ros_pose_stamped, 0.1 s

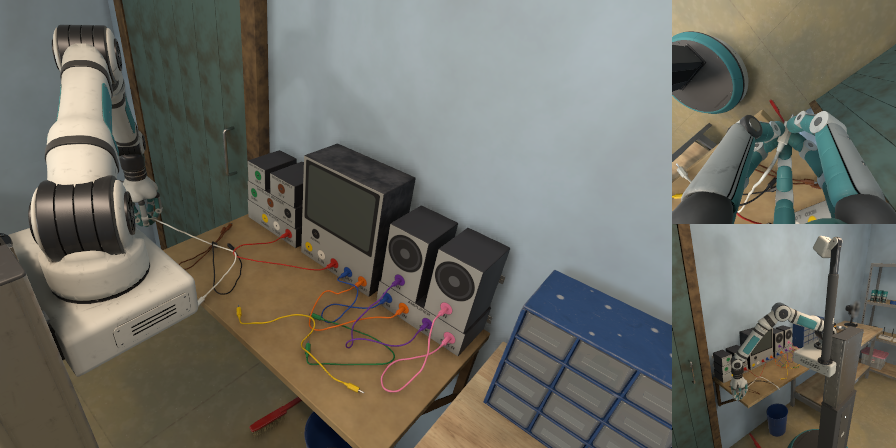R 347 526 94, 0 -1 -100, 100 -6 0, 9, tips 0 -12 145, 18 -5 145, 7 10 146, -7 11 146, -12 -3 145. Base. Camera -96 -623 853, 63 55 -55, 69 -72 7
pose: {position: {x: 0.3472, y: 0.5264, z: 0.0938}, orientation: {x: 0.726, y: 0.687, z: -0.003, w: 0.001}}
gripper: {position: 0.0086}
thumb: {thumb_x: 0.0000, thumb_y: -0.0119, thumb_z: 0.1451}
index: {index_x: 0.0178, index_y: -0.0050, index_z: 0.1454}
middle: {middle_x: 0.0067, middle_y: 0.0099, middle_z: 0.1462}
ring: {ring_x: -0.0068, ring_y: 0.0111, ring_z: 0.1460}
little: {little_x: -0.0124, little_y: -0.0029, little_z: 0.1451}
base: {forward: 0.0000, left: 0.0000, turn_left: 0.000}

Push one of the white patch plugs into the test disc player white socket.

pose: {position: {x: 0.3413, y: 0.5528, z: 0.0954}, orientation: {x: 0.726, y: 0.687, z: -0.003, w: 0.002}}
gripper: {position: 0.0000}
thumb: {thumb_x: 0.0000, thumb_y: 0.0021, thumb_z: 0.1361}
index: {index_x: 0.0088, index_y: -0.0010, index_z: 0.1404}
middle: {middle_x: -0.0063, middle_y: -0.0111, middle_z: 0.1282}
ring: {ring_x: -0.0018, ring_y: -0.0099, ring_z: 0.1330}
little: {little_x: 0.0046, little_y: 0.0121, little_z: 0.1311}
base: {forward: 0.0002, left: 0.0000, turn_left: 0.000}
